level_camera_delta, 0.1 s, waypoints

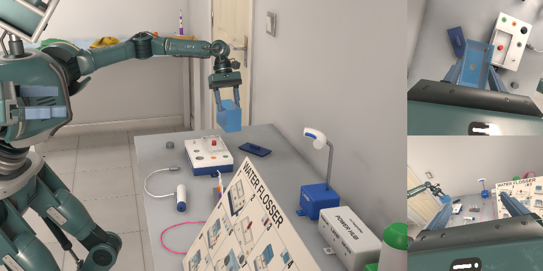R -298 288 841, 91 13 40, 40 4 -91, 110. L 83 545 1502, 13 90 -42, -96 1 -29, 56. Base. Camera 696, -1 40 92, 100 1 0

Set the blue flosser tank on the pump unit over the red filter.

R500500500 L487493473499503500498 B500500500
